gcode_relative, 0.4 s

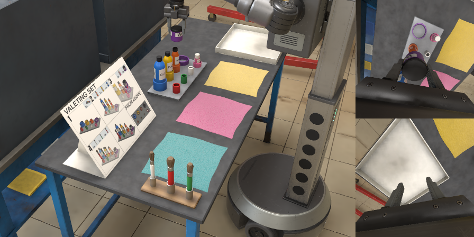R 393 -332 192, 0 0 -100, 35 94 0, 59. L 605 91 238, -1 0 -100, -97 -24 1, 57. Base. Camera -335 1678 1110, 40 -69 -60, -86 -51 0

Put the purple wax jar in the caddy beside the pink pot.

T2 G91 G1 X12.7 Y-64.5 Z-23.6 A0.0 B0.1 C2.0 S52.4
